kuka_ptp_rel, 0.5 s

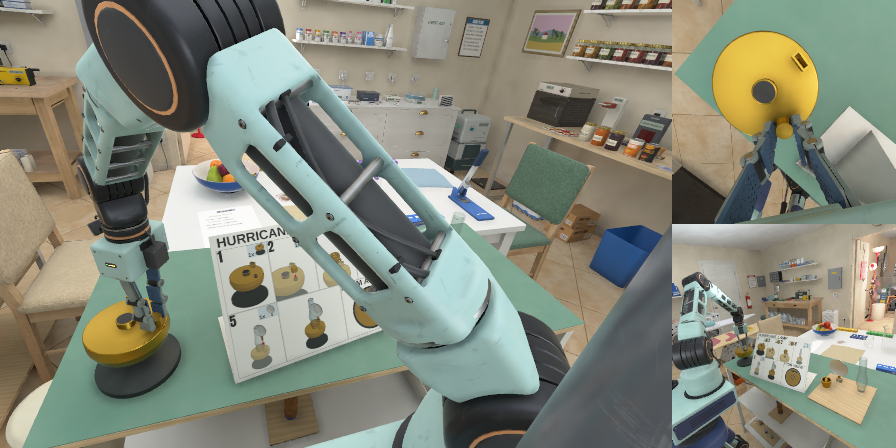R joints -59 43 -24 90 20 51 146, 435 372 146, 0 -1 -100, 89 -46 1, 24. Torso joints 404. Base. Camera -82 209 635, 81 -29 -51, -29 -95 8

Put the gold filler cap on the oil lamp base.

PTP_REL {A1 -2.39, A2 1.00, A3 -3.89, A4 -0.37, A5 3.74, A6 1.26, A7 15.57}
GRIP(0.0)
